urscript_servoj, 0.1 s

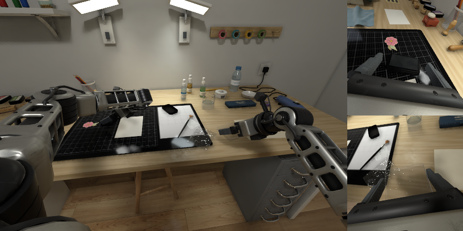R joints 60 -6 -43 61 -129 63 -17, 603 136 67, 38 65 -66, 86 -51 0, 103. L joints 77 65 -91 71 -141 105 118, 399 639 41, -33 78 -53, 92 39 0, 110. Torso joints 251. Camera 112 54 397, 68 51 -52, 60 -80 0
servoj([1.0541, -0.0970, -0.7591, 1.0601, -2.2588, 1.0929, -0.3006]) # right
rq_move(16) # right
servoj([1.3425, 1.1426, -1.5901, 1.2386, -2.4685, 1.8403, 2.0587]) # left
rq_move(0) # left
set_torso([0.251])

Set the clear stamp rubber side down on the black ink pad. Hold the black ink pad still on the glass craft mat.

servoj([1.0538, -0.0963, -0.7590, 1.0618, -2.2587, 1.0932, -0.3001]) # right
rq_move(39) # right
servoj([1.3127, 1.1300, -1.5930, 1.2197, -2.4643, 1.8141, 2.0810]) # left
